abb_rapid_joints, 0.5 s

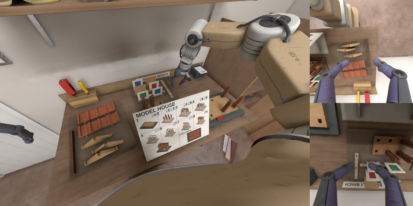R joints 103 35 -112 71 -70 9 37, 517 -348 211, 18 1 -98, -1 100 1, 34, tips 0 -25 146, 0 25 146. L joints 148 42 -122 124 -75 38 76, 308 295 367, 0 0 -100, -1 100 0, 60, tips 0 38 146, 0 -38 147. Torso joints 629. Base. Head -21 50. Camera 88 -28 644, 60 -23 -77, -36 -93 0
T_ROB_R: MoveAbsJ [103.4,34.8,-112.5,71.0,-70.4,9.2,36.8], vmax, fine, tool0;
T_ROB_R: g_MoveTo 33.6;
T_ROB_R: Set_thumb [0.0,-25.3,145.5];
T_ROB_R: Set_index [0.0,25.0,146.4];
T_ROB_L: MoveAbsJ [147.6,41.8,-122.5,124.3,-74.8,38.2,76.1], vmax, fine, tool0;
T_ROB_L: g_MoveTo 59.6;
T_ROB_L: Set_thumb [0.0,38.3,146.2];
T_ROB_L: Set_index [0.0,-37.9,146.8];
Set_torso [629.1];
Set_base [0.0,0.0,0.0];
Set_head [-21.2,50.0];

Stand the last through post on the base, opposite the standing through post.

T_ROB_R: MoveAbsJ [98.0,18.1,-109.0,66.2,-67.9,2.7,49.2], vmax, fine, tool0;
T_ROB_R: g_MoveTo 33.4;
T_ROB_R: Set_thumb [0.0,-25.9,145.5];
T_ROB_R: Set_index [0.0,25.4,146.3];
T_ROB_L: MoveAbsJ [147.6,41.9,-122.5,124.4,-74.7,38.2,76.1], vmax, fine, tool0;
T_ROB_L: g_MoveTo 60.1;
T_ROB_L: Set_thumb [0.0,38.3,146.7];
T_ROB_L: Set_index [0.0,-38.5,146.9];
Set_base [-0.1,0.3,0.0];
